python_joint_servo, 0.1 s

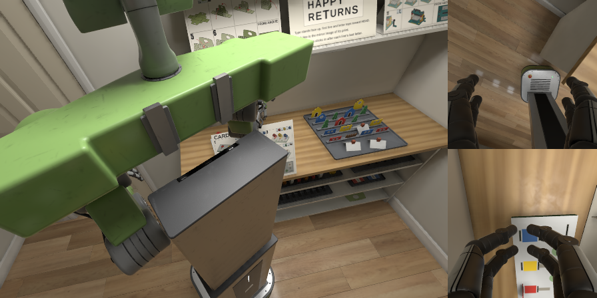R joints 52 27 39 21 146 106 -61, 422 -626 124, 0 0 -100, -91 40 0, 13, tips 18 -15 147, 18 15 146, -18 15 147, -18 -15 147. L joints 4 -45 90 66 56 -143 142, 405 218 219, 0 0 -100, 0 -100 0, 126, tips 18 74 147, 18 -74 147, -18 -74 147, -18 74 147. Torso joints 826. Base. Camera -298 100 932, 59 -35 -73, -60 -80 -10
right.servo_j([0.900, 0.463, 0.688, 0.374, 2.556, 1.847, -1.067])
right.gripper.move(0.013)
right.move_thumb(0.018, -0.015, 0.147)
right.move_index(0.018, 0.015, 0.146)
right.move_middle(-0.018, 0.015, 0.147)
right.move_ring(-0.018, -0.015, 0.147)
left.servo_j([0.063, -0.790, 1.563, 1.153, 0.976, -2.490, 2.484])
left.gripper.move(0.126)
left.move_thumb(0.018, 0.074, 0.147)
left.move_index(0.018, -0.074, 0.147)
left.move_middle(-0.018, -0.074, 0.147)
left.move_ring(-0.018, 0.074, 0.147)
torso.move(0.826)
base.move(0.000, 0.000, 0.000)

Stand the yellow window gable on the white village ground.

right.move_index(0.018, 0.014, 0.146)
right.move_ring(-0.018, -0.014, 0.147)
left.servo_j([0.063, -0.789, 1.564, 1.151, 0.976, -2.491, 2.485])
base.move(-0.026, -0.052, 0.000)
